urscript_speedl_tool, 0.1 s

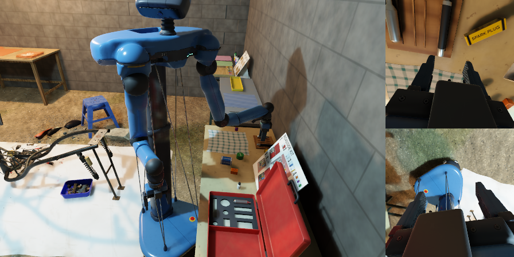R -148 885 783, 0 100 0, -93 0 -37, 94. L 503 883 1382, 0 100 -1, -9 -1 -100, 56. Base. Camera 980, 1 51 86, 100 -2 0

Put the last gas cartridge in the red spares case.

speedl(in_tool([0.000, 0.000, 0.000, 0.00, 0.00, 0.00]), a=5) # right
rq_move(0) # right
speedl(in_tool([0.074, -0.234, 0.012, 0.00, 0.00, 0.00]), a=5) # left
rq_move(104) # left
set_base([0.000, 0.000, 0.00])
